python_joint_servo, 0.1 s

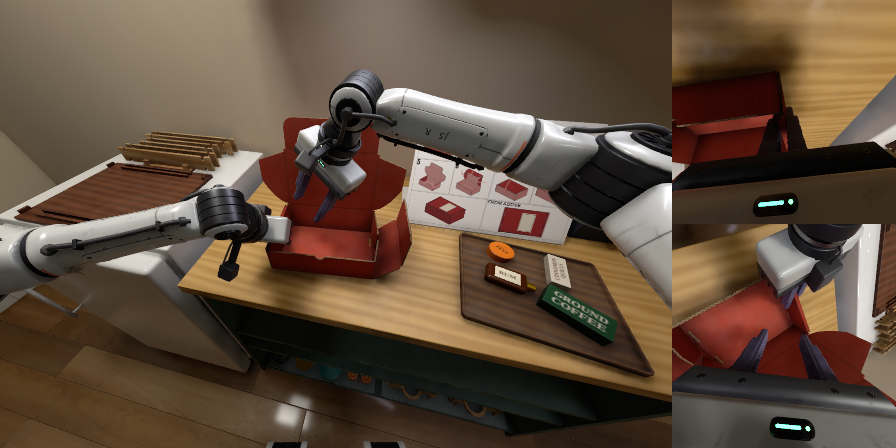R joints 93 14 -83 82 -96 73 -69, 553 60 137, 27 34 -90, 60 67 44, 60. L joints 73 43 -82 115 46 -77 67, 542 143 35, 57 -7 -82, 12 99 0, 9. Torso joints 283. Base. Head 0 43. Camera 153 0 457, 73 0 -69, 0 -100 0
right.servo_j([1.623, 0.246, -1.446, 1.436, -1.672, 1.281, -1.208])
right.gripper.move(0.060)
left.servo_j([1.282, 0.749, -1.434, 2.012, 0.799, -1.352, 1.173])
left.gripper.move(0.009)
torso.move(0.283)
base.move(0.000, 0.000, 0.000)
head.move(-0.001, 0.759)

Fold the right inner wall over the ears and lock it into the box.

right.servo_j([1.666, 0.392, -1.447, 1.640, -1.692, 1.322, -1.220])
left.servo_j([1.280, 0.750, -1.434, 2.013, 0.797, -1.350, 1.175])
left.gripper.move(0.007)
